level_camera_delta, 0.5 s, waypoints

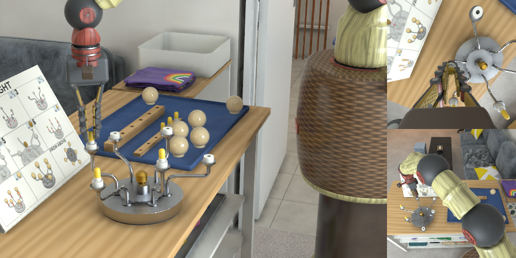R -236 549 1396, 0 100 0, 98 0 22, 11. Base. Camera 1602, 0 36 93, 100 0 0

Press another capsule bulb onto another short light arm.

R502497501500500500489 B500500500
